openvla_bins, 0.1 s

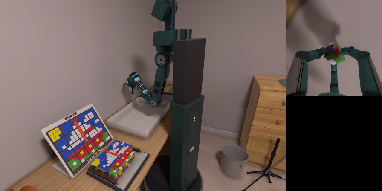R -155 -113 1386, -56 0 83, -68 -58 -45, 45, tips 0 -31 151, 26 15 152, -27 15 152. Base. Camera 1443, -7 -92 -38

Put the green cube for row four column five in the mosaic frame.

118 136 110 120 122 151 52 128 128 128 128 128 128 128 128 128 128 128 128
